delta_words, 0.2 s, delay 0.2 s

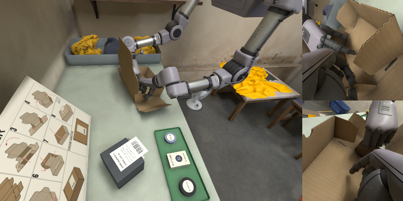R -60 533 698, 0 100 0, 33 0 -94, 61, tips 13 -8 123, 25 92 127, 5 44 74, -11 40 66, -27 38 60. L -12 522 560, -40 89 -21, 47 0 -89, 0, tips 15 -36 108, 21 -49 109, 5 -45 63, -12 -43 56, -28 -41 51. Base. Camera 566, 5 70 71, 100 -7 0

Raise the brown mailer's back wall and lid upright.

R right 5 up 66 away 19 tipaway 2 ccw 1 open 9t502497500i501512498m500500500r500499500l500501500 L right 1 down 6 tipaway 0t505487495i499511492m500500500r500500500l500500500 B500500500
